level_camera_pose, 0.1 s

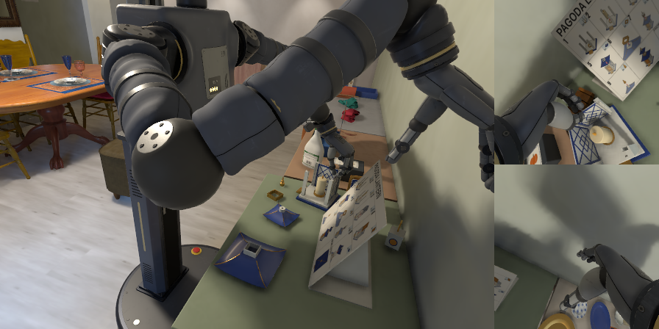R 276 171 354, 0 100 0, 92 0 -40, 96, tips 15 -12 123, 21 106 124, 4 106 125, -13 107 122, -28 104 102. L 344 477 884, 5 100 -3, -78 5 62, 5, tips 15 -36 124, 24 -56 125, 6 -56 125, -10 -43 56, -22 -42 51. Base. Camera 607, 3 47 88, 100 -6 0
R569543338500600500592500460096t500500500i500500500m500500500r500500500l500500500 L586619471505600497422505562005t500500500i500500500m500500500r500500500l500500500 B500500500

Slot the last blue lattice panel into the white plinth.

L590613471504600497432505573028t500511500i500487500m500487500r500501503l501502505
